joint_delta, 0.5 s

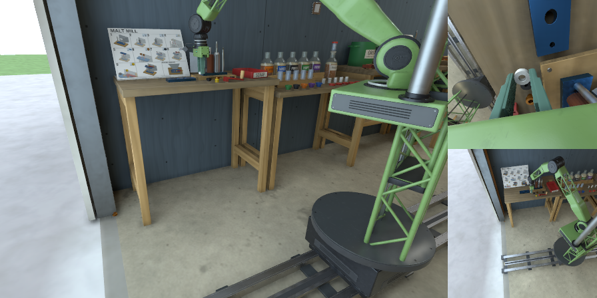R joints -14 47 92 0 41 -58, 905 211 840, 0 0 -100, 95 -31 0, 26. Torso joints 583. Base. Camera -192 1126 1018, 65 -65 -40, -70 -71 1

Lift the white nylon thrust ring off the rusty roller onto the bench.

R500524509500467500474 B500500500
